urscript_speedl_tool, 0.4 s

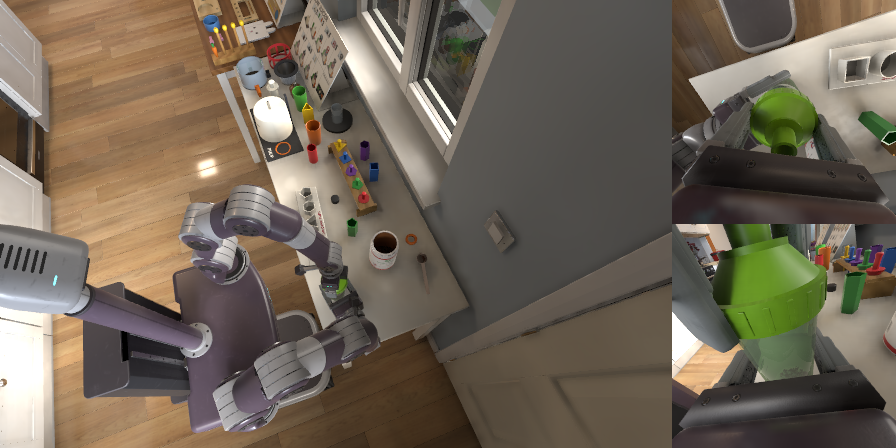R -67 1163 333, -47 21 85, 88 1 48, 71. L -60 1087 320, 1 100 0, 12 0 99, 81. Base. Camera 1228, -4 90 43, 100 5 0

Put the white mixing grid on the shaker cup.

speedl(in_tool([0.000, 0.000, 0.000, 0.00, 0.00, 0.00]), a=5) # right
rq_move(91) # right
speedl(in_tool([0.001, -0.002, 0.000, 0.01, 0.00, 1.03]), a=5) # left
rq_move(61) # left
set_base([0.000, 0.000, 0.000])
